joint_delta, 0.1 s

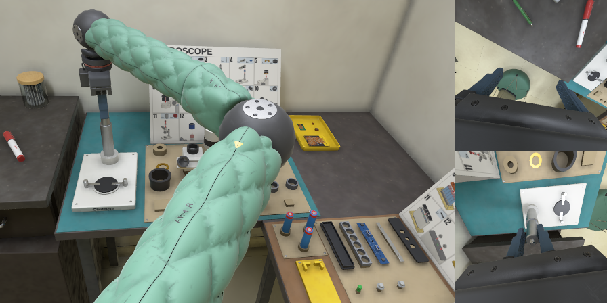R joints 97 24 -93 76 96 -91 120, 925 -54 174, 0 0 -100, -93 -37 0, 26. L joints 90 53 -71 117 -82 106 -85, 672 239 254, 0 0 -100, 50 -87 0, 110. Torso joints 563. Camera 117 -382 680, 81 0 -59, 7 -99 10

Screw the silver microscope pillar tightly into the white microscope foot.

R500500500500500499499510 L500500500500500500501500
